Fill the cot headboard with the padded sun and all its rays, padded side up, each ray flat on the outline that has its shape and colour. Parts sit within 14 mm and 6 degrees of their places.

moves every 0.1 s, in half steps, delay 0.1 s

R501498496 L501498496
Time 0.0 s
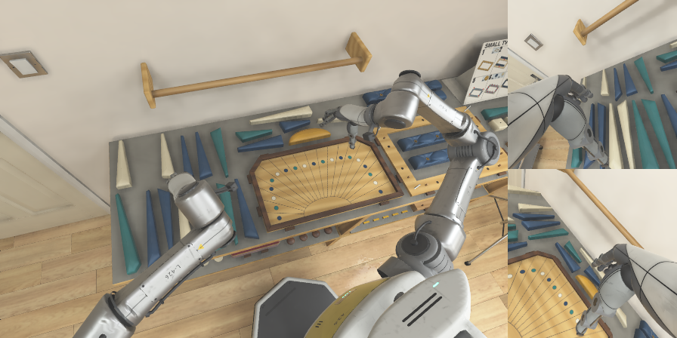C561 R578678382500600500437500578104t509490633i525612635m507613635r489613631e673662359 L464680323500600500563500422104t509510633i525388635m507387635r489387631e434640226

R501496496 L501496496
R501488496e495494503 L500488498e500492502
R500478498e495482503 L498478498e500482502
R500468498e495472503 L499470496e500472502
R501462496e495466503 L501462496e500466502
R501454496e493462505 L501454496e499462504
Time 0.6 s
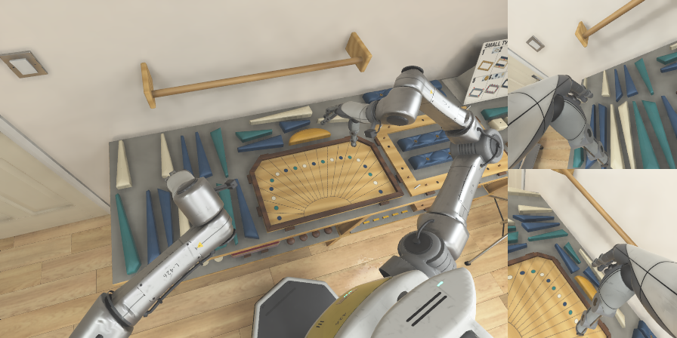C561 R578674382500600500437500578104t509490633i525612635m507613635r489613631e673658359 L464676323500600500563500422104t509510633i525388635m507387635r489387631e434636226

R501446496e493458505 L500446498e502456502
R501452496e493462505 L500452498e502460502
R501462496e495468503 L501462496e500466502
R500462498e495468503 L499464496e498468502
R500458498e495464503 L499460496e500462502
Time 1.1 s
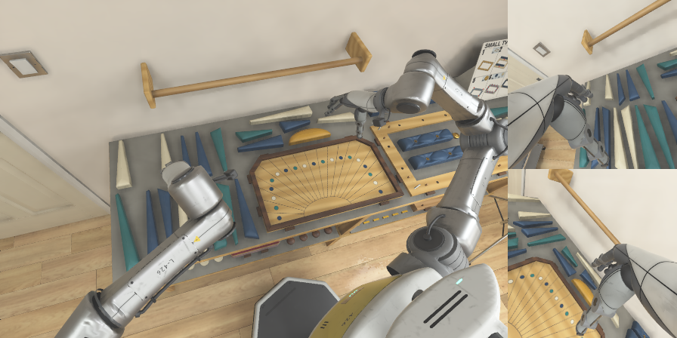C561 R578662382500600500437500578104t509490633i525612635m507613635r489613631e673647359 L464664323500600500563500422104t509510633i525388635m507387635r489387631e435625226

R501458496e495462503 L501460496e500462502
R501462496e495464503 L501462496e499464504
R501458496e495462503 L500458498e499462504
R501458496e495462503 L500458498e500462502
R501458496e495464503 L501460496e500464502
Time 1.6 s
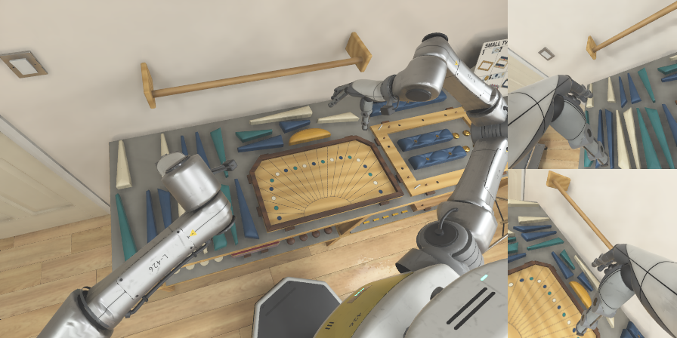C561 R578652382500600500437500578104t509490633i525612635m507613635r489613631e673637359 L464654323500600500563500422104t509510633i525388635m507387635r489387631e434615226

R501460496e495466503 L499460496e500464502
R498460498e495464503 L499460496e500464502
R498460498e495466503 L501460496e500464502
R501460496e495468503 L501462496e499466504
R501462496e495466503 L501462496e499466504
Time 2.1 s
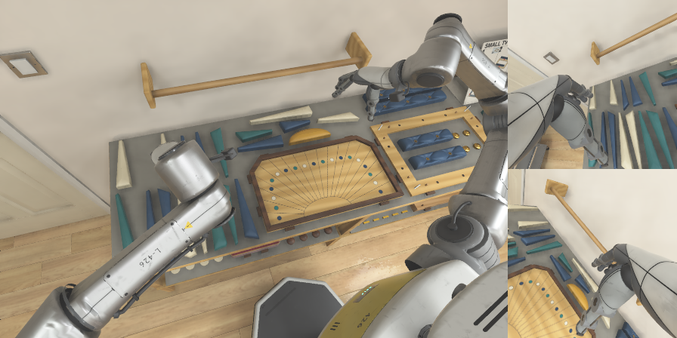C561 R578641382500600500437500578104t509490633i525612635m507613635r489613631e673626359 L464643323500600500563500422104t509510633i525388635m507387635r489387631e435604226

R501462496e497466504 L501462496e499464504
R501456496e495462503 L499458496e500460502
R501456496e495462503 L498456498e500460502
R501458496e495462503 L501458496e499462504
R501456496e495462503 L501456496e499462504
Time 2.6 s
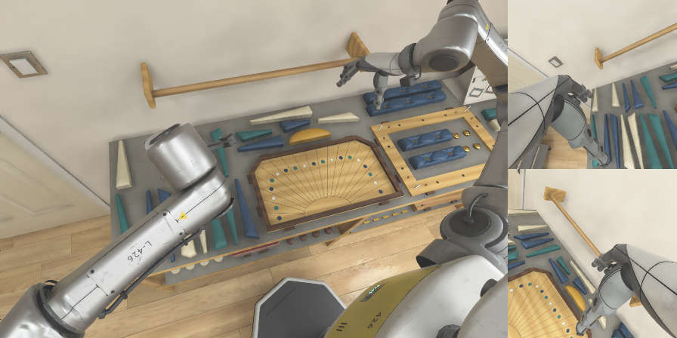C561 R578631382500600500437500578104t509490633i525612635m507613635r489613631e673616359 L464633323500600500563500422104t509510633i525388635m507387635r489387631e435594226

R501456496e495462503 L501456496e500460502
R501460496e495464503 L501460496e500462502
R501460496e495464503 L501460496e500464502
R501462496e495466503 L499462496e499466504
R501468496e498468502 L499470496e497468504
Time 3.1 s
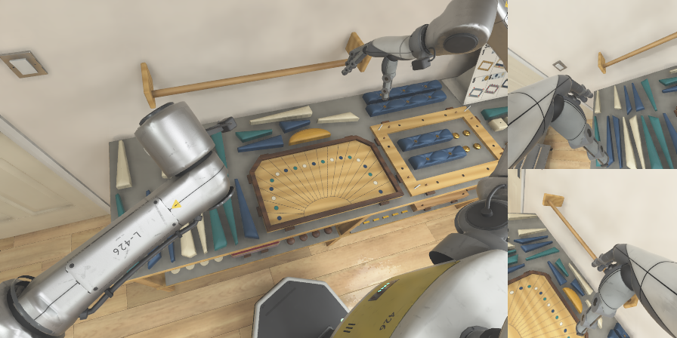C561 R578620382500600500437500578104t509490633i525612635m507613635r489613631e673605359 L464622323500600500563500422104t509510633i525388635m507387635r489387631e435583226

R501478496e500476502 L501480496e497476504
L500490498
hold
hold
hold
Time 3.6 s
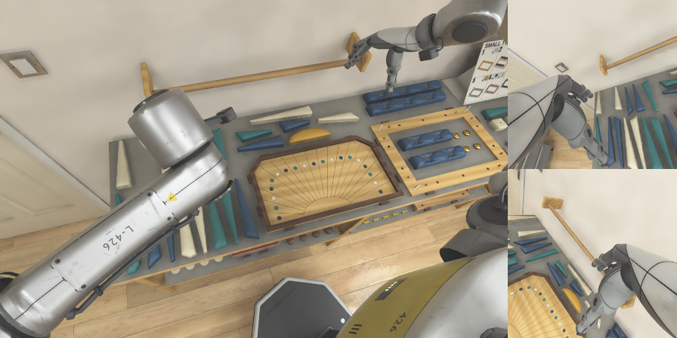C561 R578616382500600500437500578104t509490633i525612635m507613635r489613631e673600358 L464618323500600500563500422104t509510633i525388635m507387635r489387631e434578226

hold
hold
B501494503
B504482509
B508468517
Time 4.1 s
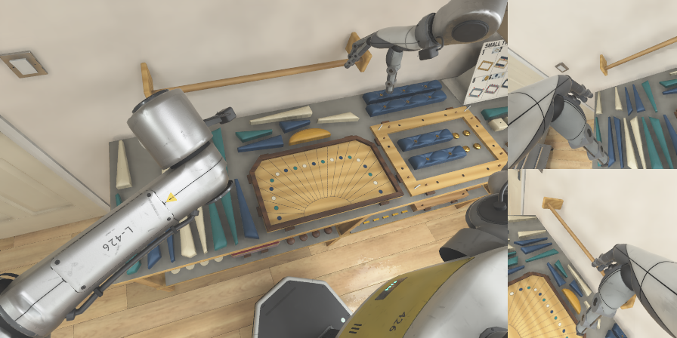C561 R577615382500600500437500577104t509490633i525612635m507613635r489613631e674600359 L464618323500600500563500423104t509510633i525388635m507387635r489387631e435578226

B511457523
B513451526
B513450526
B511454523
B509464519
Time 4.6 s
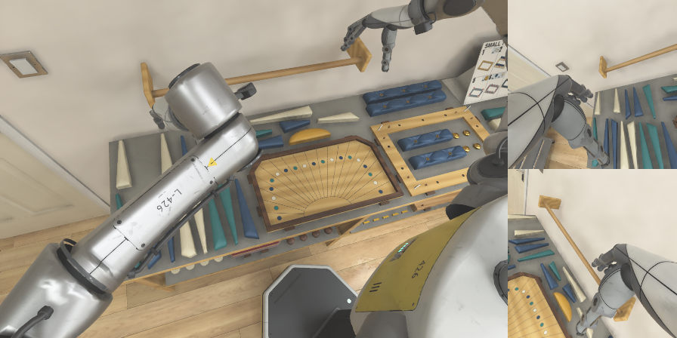C561 R579616403500600499430500572104t509490633i525612635m507613635r489613631e676600385 L472618334500600499570500428104t509510633i525388635m507387635r489387631e449578233

B506477512
hold
hold
hold
hold
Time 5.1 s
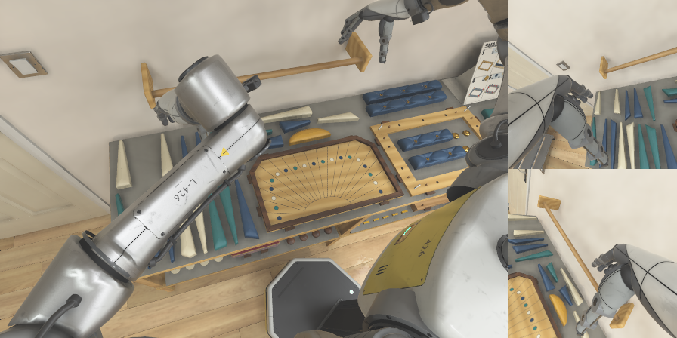C561 R578615407500600500428500570104t509490633i525612635m507613635r489613631e676599397 L472618336500600500572500431104t509510633i525388635m507387635r489387631e455578235

L507498505
hold
hold
hold
hold
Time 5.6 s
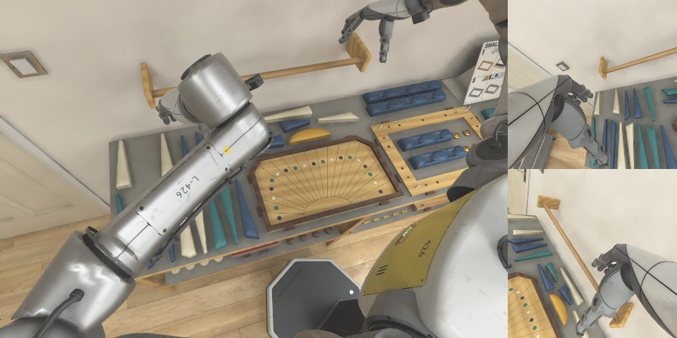C561 R579616409500600499428500570104t509490633i525612635m507613635r489613631e676600397 L473618337500600500572500430104t509510633i525388635m507387635r489387631e455578236

hold
R498514502500502500500m500499500r500499500 L498510488500502500500
R497532510500506500500t500503501i500499501r500496500 L495526481500504500500
R491556517500508500500t500509502i500495501m500497500r500494500 L490546468500506500500
R487574522500512500500t500503501i500497501r500498500 L484560455500508500500
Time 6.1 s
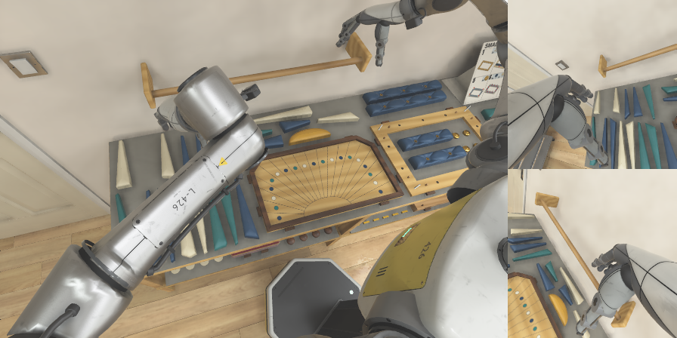C561 R578620410500600500430500572104t509491633i525611635m507612635r489610631e676601397 L472621334500600500571500429104t509510633i525388635m507387635r489387631e454579234

R484598528500516500500t501503500i500497500m500494500r500497500 L479580438500510500500
R481614534502518500500t501503499i500497499m500492500r500495500 L476594428500512500500
R478622537502520500500t501507499i500493499m500490500r500491500e476572511 L475602424500512500500
R478626541502522500500t501509499i500491499m500490500r500489500e472580510 L475606424500512498500e509546410
R480630544502522500500t502510500i500491499m500489500r500489500e471582506 L474608426500514498500e515540409
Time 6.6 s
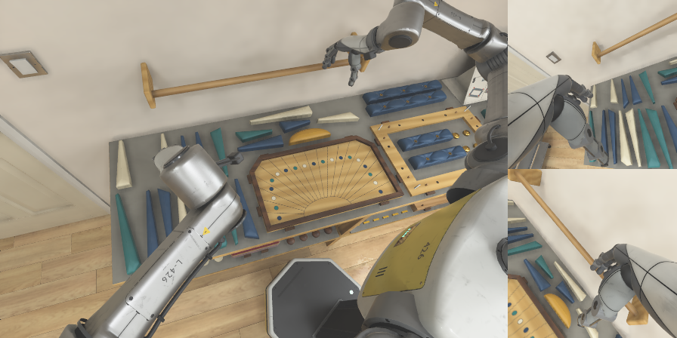C561 R573649419500600499442501582084t510501634i525601636m506601635r489601631e674613398 L466645317499600500563500422104t509510633i525388635m507387635r489387631e453592214

R480630542504520501500t502510500i500490500m500489500r500489500e469580502 L474606426500514500500e519538414
R478630541502520500500t501505500i500495500m500495500r500495500e466584499 L475608424500514500500e524536421
R478628541502520500500t501504500i500494500m500495500r500495500e460584496 L475606424502512500500
R478630541502522500500t501504500i500495500m500495500r500495500 L473608423502512500500
R478630541504522501500t501505500i500495500 L473608423500514498500
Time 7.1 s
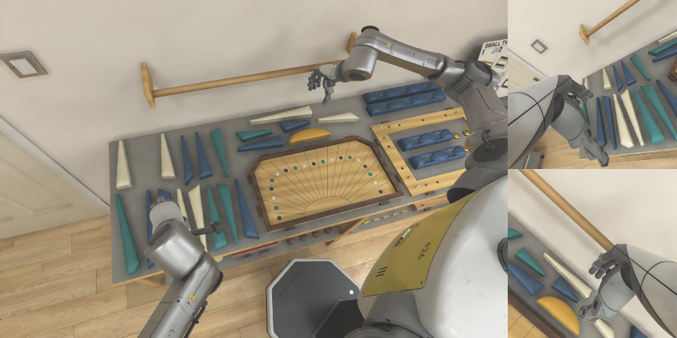C561 R567684431501600499458502591061t512511634i525589635m506589635r489589631e666634398 L459674298499600500553501415104t509510633i525388635m506387635r489387631e458601192

R478630543504522503500t501504500i500496500m500497500r500497500 L475608424500514498500
R480630544504520503500i500498500e448578482 L474606426500512500500
R480626542504520501500t500508500i500495500m500497500e442576480 L476604426500512500500
R480622540502520500500t500501500i500499500m500499500e436568481 L476598430500512500500
R483606536502518500500t500505500i500497500m500498500e440556481 L479586438502510500500
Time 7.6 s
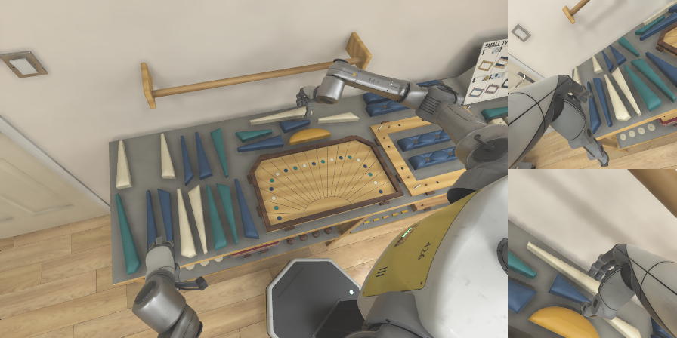C561 R561719443500600499476501597048t513519634i525583635m506584635r489585631e653654395 L452703278500600500541500409104t509510633i525388635m506387635r489387631e465608179

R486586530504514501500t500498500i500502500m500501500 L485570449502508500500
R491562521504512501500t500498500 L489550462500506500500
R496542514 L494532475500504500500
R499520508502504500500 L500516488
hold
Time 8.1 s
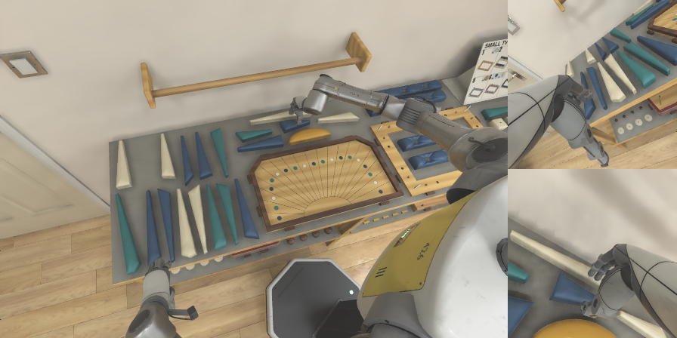C561 R558738449501600500486501599050t513518634i525584635m506584635r489585631e641664391 L448718268500600500535500406104t509510633i525388635m506387635r489387631e468615174

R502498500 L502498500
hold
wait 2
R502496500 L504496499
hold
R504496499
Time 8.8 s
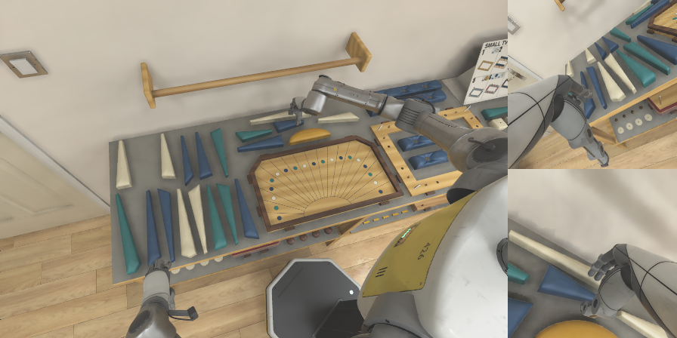C561 R558738449501600500487500599051t513517634i525584635m506584635r489585631e641664391 L448718268500600500536500407104t509510633i525388635m506387635r489387631e468616174

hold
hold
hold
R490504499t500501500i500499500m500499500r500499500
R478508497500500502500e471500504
